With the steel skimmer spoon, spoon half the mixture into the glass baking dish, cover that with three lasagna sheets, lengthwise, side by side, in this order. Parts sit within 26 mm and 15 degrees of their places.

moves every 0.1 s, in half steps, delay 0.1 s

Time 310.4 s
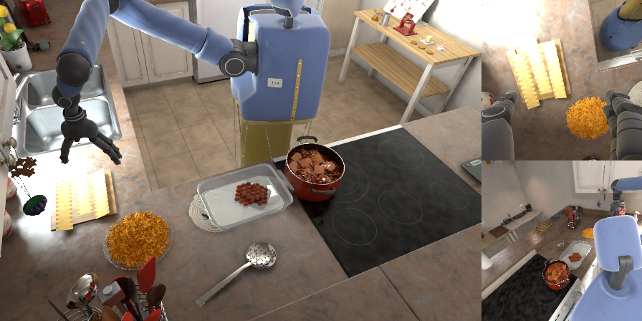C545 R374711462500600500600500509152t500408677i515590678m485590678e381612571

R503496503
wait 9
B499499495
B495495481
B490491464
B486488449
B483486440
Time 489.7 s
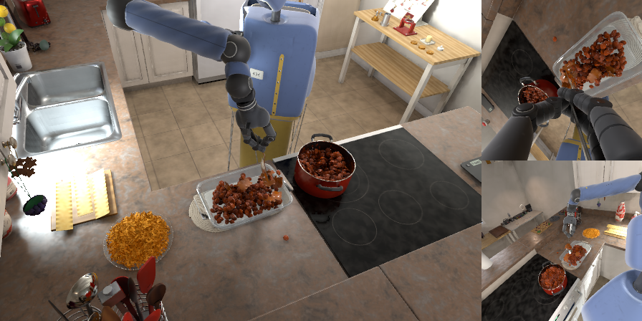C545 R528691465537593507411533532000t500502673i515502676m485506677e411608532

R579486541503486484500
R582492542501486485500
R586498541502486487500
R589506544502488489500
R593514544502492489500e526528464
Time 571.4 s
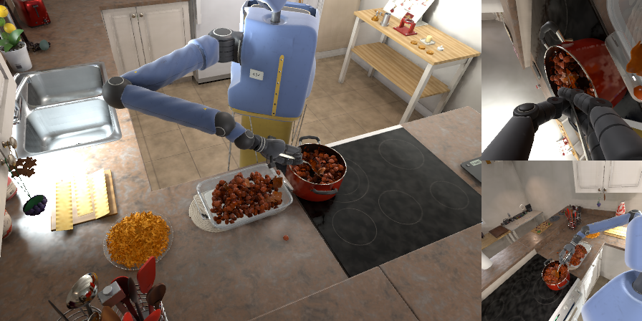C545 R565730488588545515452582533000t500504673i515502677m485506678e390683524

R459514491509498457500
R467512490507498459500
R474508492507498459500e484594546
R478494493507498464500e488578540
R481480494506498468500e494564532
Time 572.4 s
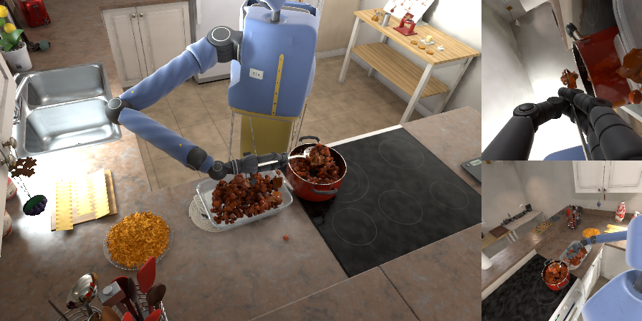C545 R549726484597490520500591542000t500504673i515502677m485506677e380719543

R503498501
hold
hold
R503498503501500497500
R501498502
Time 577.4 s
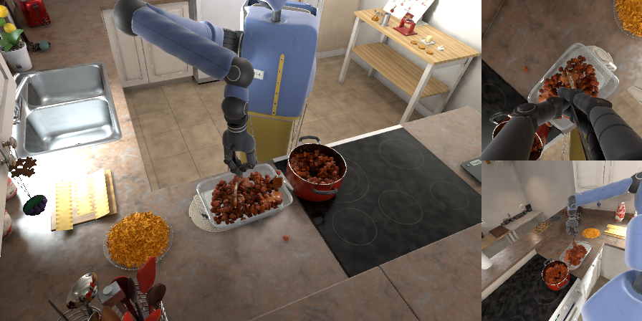C545 R507708450512599497412512547000t500504673i515502677m485505677e417610526

hold
hold
hold
hold
hold
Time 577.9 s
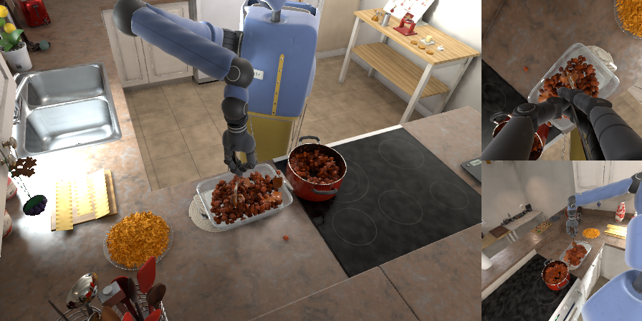C545 R508708450513599497412512547000t500504673i515502677m485505677e417610526

hold
hold
hold
hold
hold
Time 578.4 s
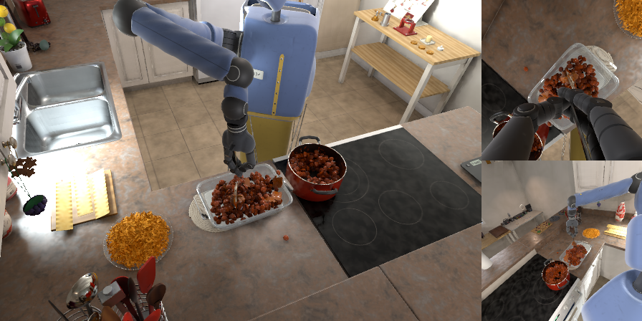C545 R507708450513599497412512547000t500504673i515502677m485505677e417610526

hold
hold
R513464508e517462518
R524430515500496500500e527438529
R548422530501492496500e523450524
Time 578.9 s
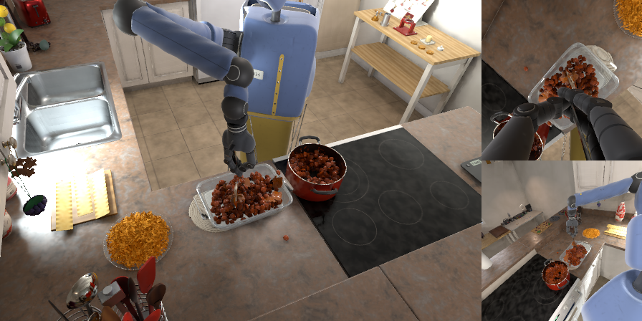C545 R508707450513599498412512547000t500504673i515502677m485505677e418607528

R567442543502492493500e514478510
R579460545501490491500e513492500
R583468546501488491500e511496494
R584472548501488491500e512498492
R585472551501488491500e511502490
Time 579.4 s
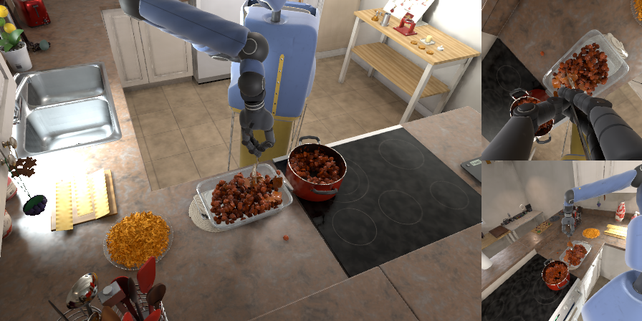C545 R525692461519598499410518539000t500504673i515502677m485505677e423598531

R587474551501488491500e513504489
R589476550501488491500e517510482
R589488550501490491500e519524468
R591498549502492493500e524524464
R595502550502494493500e533518468
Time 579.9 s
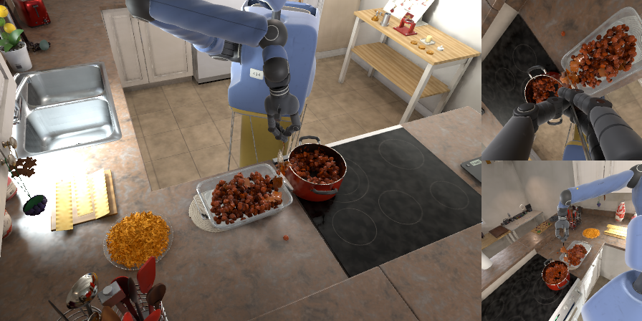C545 R550687475526596502408525529000t500504673i515502677m485505677e431600525

R596506552502494493500e538514470
R589516550501494496500
R577526541501496496500
R554548528501496497500
R525566513500498500500
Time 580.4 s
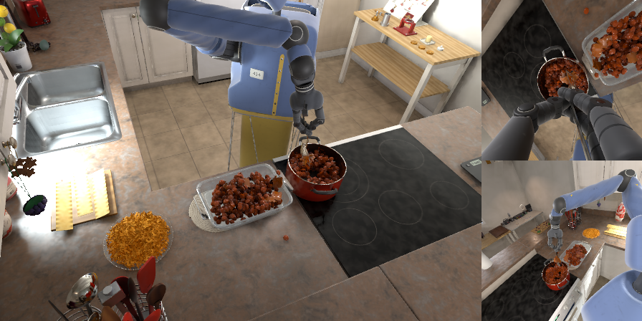C545 R573692487530595504407528525000t500504673i515502677m485505677e443604516

R510574505501500502500
R505574503
R496572501501500496500e478550478
R485568501502500487500e444568483
R474560498503500478500e409590488
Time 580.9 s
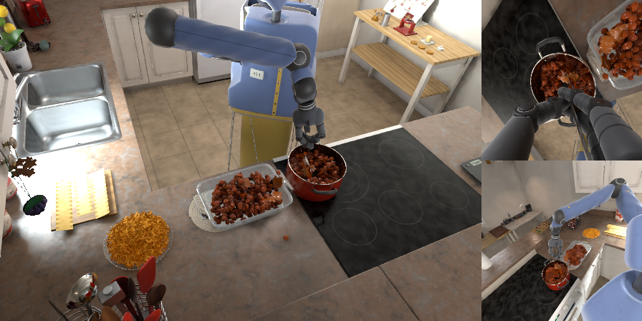C545 R574710487530595505407528525000t500504673i515502677m485505677e443613511

R467556496505500471500e387606498
R463548498506500466500e375616511
R464542500507500464500e374624522
R471540501508500461500m500482491e383628529
R482540504509500463500e400626530
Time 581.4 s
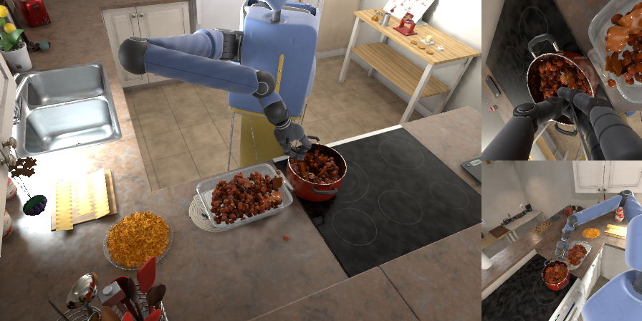C545 R565724487557582509420553527000t500504673i515502677m485505677e410645513

R501538508506500468500e434606522
R518532511505500477500e465582510
R535522516504500486500
R544516519502500493500
R549512519500498494500
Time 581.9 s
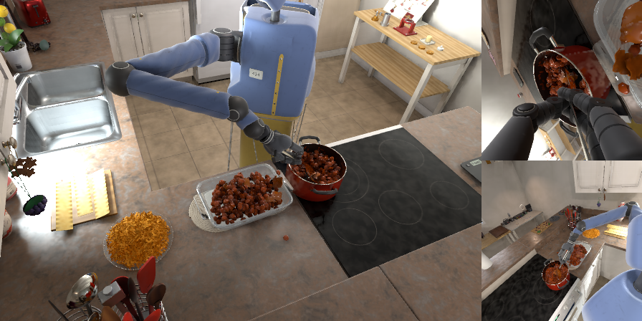C545 R566730488574567512433568530000t500503673i515501677m485505677e401663516

R542508517500498494500
R518502511502500487500
R495494504504500480500
R472488499506498473500
R458488495506498468500
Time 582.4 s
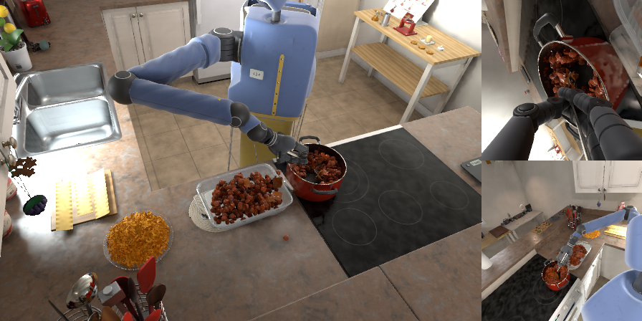C545 R571731490580559513440574531000t500504673i515502677m485506678e400671516

R451496491509498463500e427590565
R449502488510498461500e433598569
R451510487509500459500e440604571
R458514489507500458500e454604564
R465514489507498458500
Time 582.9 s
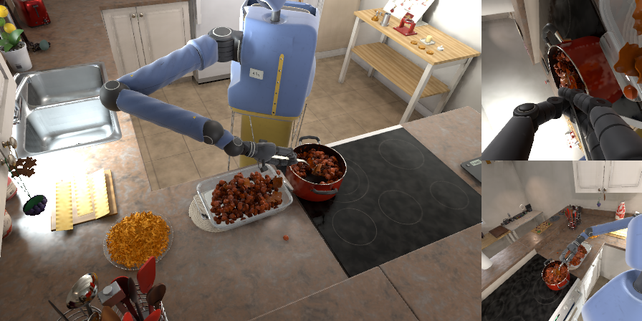C545 R559730488593533517463586535000t500504673i515502677m485505678e384692531

R471510491507498459500
R478496491509498463500
R482478491508498468500
R487472492506498473500
R490474495506498479500
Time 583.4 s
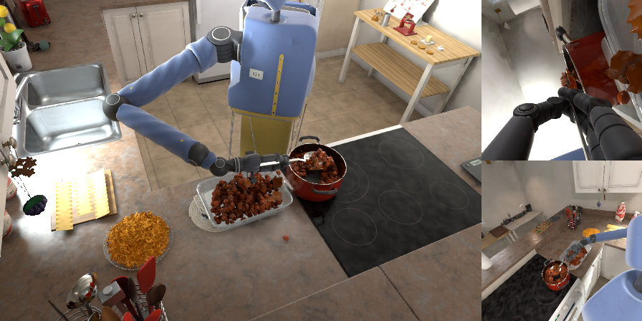C545 R551730485598500519492591540000t500504673i515502677m485505678e379713541

R497484497504500486500
hold
hold
R503496501
hold
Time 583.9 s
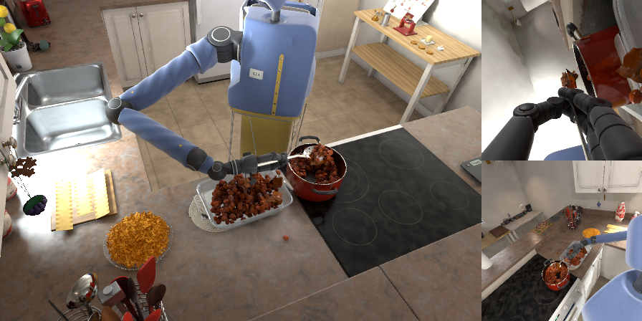C545 R549726484597490520501591542000t500504673i515502677m485505678e379719544

R503498501499500498500
hold
hold
R482496498501502497500
R457496491503504497500
